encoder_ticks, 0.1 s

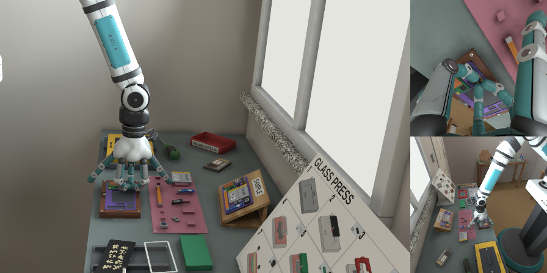R joints -9 49 108 0 23 90, 543 76 20, 0 0 -100, 16 -99 0, 10, tips 0 -13 133, 104 -34 137, 7 11 133, -8 11 133, -104 -34 136. Torso joints 758. Camera 698 -1165 615, 2 94 -33, 100 1 9
1946,2603,3274,2045,2315,3072,10,0,-13,133,104,-34,137,7,11,133,-8,11,133,-104,-34,136,758

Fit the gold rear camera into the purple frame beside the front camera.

1946,2603,3276,2045,2312,3071,10,0,-14,133,103,-34,137,8,11,133,-8,12,133,-104,-34,137,758
